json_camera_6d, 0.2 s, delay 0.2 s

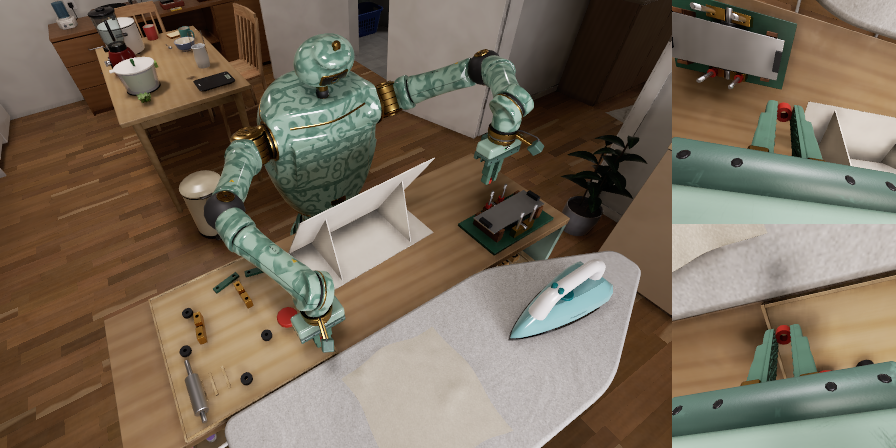R -32 274 893, 7 69 72, -86 41 -31, 16. L 408 -125 998, 6 69 72, -85 41 -32, 16. Base. Camera 889, -6 -69 -72
{"right": {"position": [-0.032, 0.274, 0.893], "rotation": [0.506, 0.602, -0.617, -0.860, 0.409, -0.306], "gripper": 0.016}, "left": {"position": [0.408, -0.125, 0.998], "rotation": [0.518, 0.597, -0.613, -0.854, 0.408, -0.323], "gripper": 0.016}, "base": [0.000, 0.000, 0.000]}

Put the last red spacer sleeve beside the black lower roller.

{"right": {"position": [-0.025, 0.198, 0.851], "rotation": [0.514, 0.598, -0.615, -0.855, 0.414, -0.312], "gripper": 0.000}, "left": {"position": [0.498, -0.090, 1.016], "rotation": [0.517, 0.591, -0.619, -0.854, 0.406, -0.325], "gripper": 0.000}, "base": [0.000, 0.000, 0.000]}
